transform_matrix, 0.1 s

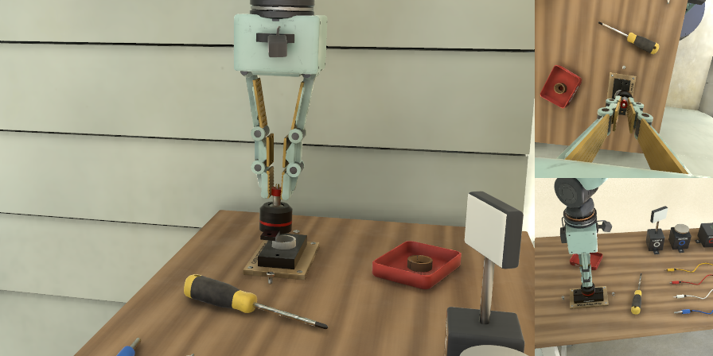R 734 -416 973, -1 2 -100, 0 100 2, 16. Camera -237 -620 1234, 94 21 -25, 22 -98 0
matrix: -1.000 0.002 -0.005 0.734 0.002 1.000 0.019 -0.416 0.005 0.019 -1.000 0.973; gripper: 0.016

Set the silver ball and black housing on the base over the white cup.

matrix: -1.000 0.003 -0.001 0.733 0.003 1.000 0.003 -0.425 0.001 0.003 -1.000 0.966; gripper: 0.010
